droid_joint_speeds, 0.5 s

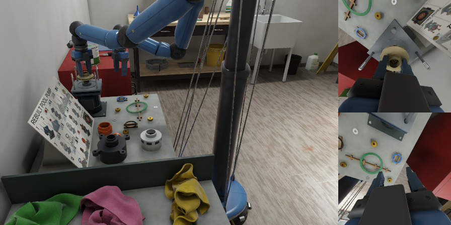R joints -5 8 106 1 -110 -46, 490 -175 193, 8 2 -100, 78 -63 5, 63. L joints -25 48 47 0 -95 166, 638 -45 227, 0 0 -100, 63 77 0, 39. Torso joints 768. Base. Camera 49 1148 724, 10 -86 -50, -99 -12 1

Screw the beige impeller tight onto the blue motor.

[0.00, 0.00, 0.00, 0.00, 0.00, 0.00, 0.33, 0.00, 0.00, 0.01, 0.00, -0.01, -0.42, 0.67, 0.000, 0.000, 0.000, 0.000]
